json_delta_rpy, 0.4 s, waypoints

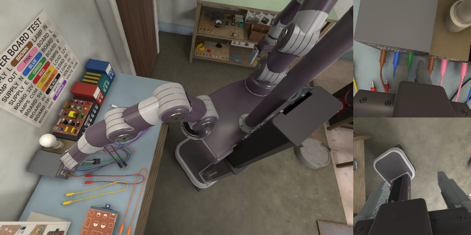R 189 -352 226, 0 0 -100, -35 -94 1, 94. L 283 727 66, 36 35 -87, 70 -71 0, 19. Base. Camera -104 428 872, 35 -27 -90, -56 -83 4

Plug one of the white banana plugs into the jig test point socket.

{"right": {"position": {"x": -0.1, "y": -0.8, "z": -0.2}, "rotation": {"roll": 0.1, "pitch": 0.0, "yaw": 0.0}}, "left": {"position": {"x": 40.5, "y": -69.0, "z": 15.1}, "rotation": {"roll": 0.1, "pitch": 0.2, "yaw": 2.2}}, "base": {"forward": -0.2, "left": -0.1, "turn_left": 0.0}}
